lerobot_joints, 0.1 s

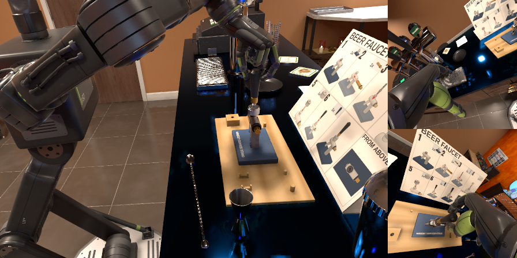R joints 122 31 -103 93 80 -92 88, 544 -159 1168, -1 0 -100, 87 -50 -1, 23, tips 12 28 124, 24 64 125, 7 68 125, -10 42 56, -22 42 51. L joints 117 67 -58 127 101 -110 61, 321 261 1250, 0 0 -100, -100 0 0, 96, tips 15 12 123, 21 -106 124, 4 -106 125, -13 -107 122, -28 -104 102. Torso joints 441. Base. Camera 329 -750 1406, 8 85 -53, 99 -14 -8
{"right_j1.pos": 121.7, "right_j2.pos": 30.8, "right_j3.pos": -103.3, "right_j4.pos": 93.2, "right_j5.pos": 80.3, "right_j6.pos": -91.8, "right_j7.pos": 88.4, "right_grip.pos": 24, "right_thumb_x.pos": 12.3, "right_thumb_y.pos": 28.1, "right_thumb_z.pos": 124.1, "right_index_x.pos": 23.9, "right_index_y.pos": 64.5, "right_index_z.pos": 124.7, "right_middle_x.pos": 7.4, "right_middle_y.pos": 68.5, "right_middle_z.pos": 125.1, "right_ring_x.pos": -10.3, "right_ring_y.pos": 42.4, "right_ring_z.pos": 56.2, "right_little_x.pos": -21.8, "right_little_y.pos": 41.9, "right_little_z.pos": 51.2, "left_j1.pos": 117.4, "left_j2.pos": 67.2, "left_j3.pos": -58.4, "left_j4.pos": 127.2, "left_j5.pos": 101.3, "left_j6.pos": -110.2, "left_j7.pos": 61.1, "left_grip.pos": 100, "left_thumb_x.pos": 15.0, "left_thumb_y.pos": 12.0, "left_thumb_z.pos": 123.1, "left_index_x.pos": 21.1, "left_index_y.pos": -105.7, "left_index_z.pos": 124.2, "left_middle_x.pos": 4.0, "left_middle_y.pos": -106.2, "left_middle_z.pos": 125.3, "left_ring_x.pos": -12.6, "left_ring_y.pos": -106.9, "left_ring_z.pos": 121.5, "left_little_x.pos": -28.2, "left_little_y.pos": -104.4, "left_little_z.pos": 102.2, "t1.pos": 440.7, "forward.pos": 0.0, "left.pos": 0.0, "turn_left.pos": 0.0}

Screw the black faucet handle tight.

{"right_j1.pos": 123.8, "right_j2.pos": 31.1, "right_j3.pos": -102.9, "right_j4.pos": 92.2, "right_j5.pos": 82.2, "right_j6.pos": -90.6, "right_j7.pos": 83.5, "right_grip.pos": 64, "right_thumb_x.pos": 14.3, "right_thumb_y.pos": 7.6, "right_thumb_z.pos": 124.2, "right_index_x.pos": 23.9, "right_index_y.pos": 85.0, "right_index_z.pos": 125.7, "right_middle_x.pos": 6.4, "right_middle_y.pos": 85.9, "right_middle_z.pos": 125.2, "right_ring_x.pos": -9.8, "right_ring_y.pos": 39.8, "right_ring_z.pos": 60.8, "right_little_x.pos": -21.4, "right_little_y.pos": 40.3, "right_little_z.pos": 55.3, "left_j1.pos": 117.3, "left_j2.pos": 67.3, "left_j3.pos": -58.4, "left_j4.pos": 127.1, "left_j5.pos": 101.2, "left_j6.pos": -110.2, "left_j7.pos": 60.9, "left_grip.pos": 100, "left_thumb_x.pos": 15.0, "left_thumb_y.pos": 11.9, "left_thumb_z.pos": 123.1, "left_index_x.pos": 21.1, "left_index_y.pos": -105.6, "left_index_z.pos": 124.2, "left_middle_x.pos": 4.0, "left_middle_y.pos": -106.2, "left_middle_z.pos": 125.3, "left_ring_x.pos": -12.6, "left_ring_y.pos": -106.9, "left_ring_z.pos": 121.5, "left_little_x.pos": -28.2, "left_little_y.pos": -104.3, "left_little_z.pos": 102.2, "t1.pos": 440.5, "forward.pos": -0.2, "left.pos": 0.0, "turn_left.pos": 0.0}
